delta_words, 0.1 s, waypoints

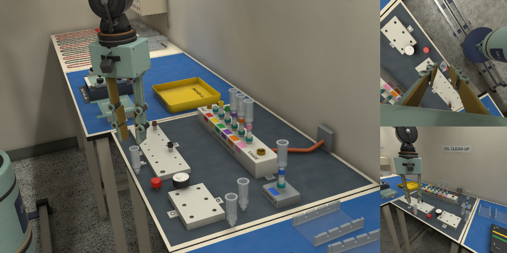R -185 473 967, 0 100 0, -91 0 40, 41. Base. Camera 600, -3 44 90, 100 7 0

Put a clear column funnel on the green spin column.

R right 1 down 9 tipaway 0 B500500500
